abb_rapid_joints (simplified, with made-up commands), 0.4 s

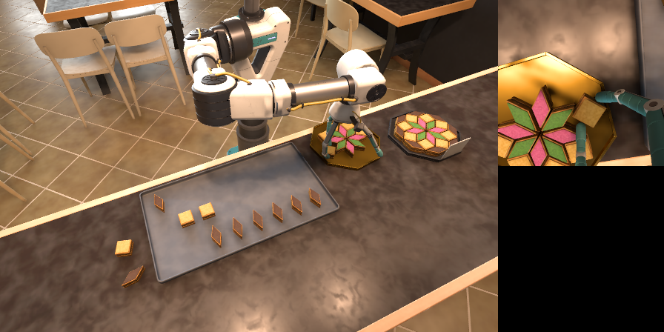R joints 110 18 -95 95 -79 89 30, 486 57 27, 0 -1 -100, -69 -73 0, 120, tips 0 -138 177, 27 15 200, -27 16 200. Torso joints 240. Base. Camera 950 -452 721, -59 26 -77, 44 90 -4
MoveAbsJ [110.5,18.3,-94.5,95.2,-79.0,88.8,29.6], v10, fine, tool0;
g_MoveTo 120.5;
Set_thumb [0.0,-137.8,177.3];
Set_index [26.9,15.3,199.7];
Set_middle [-27.0,15.5,199.9];
Set_torso [239.7];
Set_base [0.0,0.0,0.0];

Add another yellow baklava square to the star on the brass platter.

MoveAbsJ [106.0,22.5,-91.4,91.6,-72.9,87.5,22.2], v50, fine, tool0;
g_MoveTo 120.7;
Set_thumb [0.0,-137.0,177.7];
Set_index [26.2,15.0,200.4];
Set_middle [-27.4,15.6,199.9];
Set_base [0.1,0.0,0.0];
